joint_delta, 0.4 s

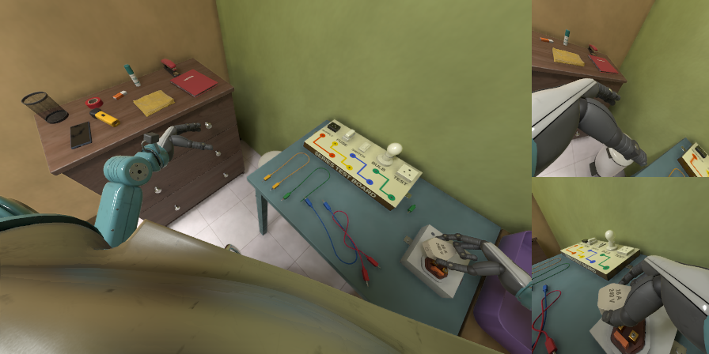R joints -33 63 10 93 136 -34 -29, 355 -409 96, 10 73 -67, 99 -14 0, 33, tips 15 13 124, 16 78 125, 6 44 63. L joints -16 14 26 131 40 -49 64, 429 339 219, 68 -63 -39, -65 -76 9, 96, tips 15 12 123, 21 -106 124, 4 -106 125. Torso joints 388. Base. Camera 109 22 617, 51 17 -84, 32 -95 0

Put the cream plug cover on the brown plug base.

R675513399356484262411485t501517498i501484497m500500500 B500500500
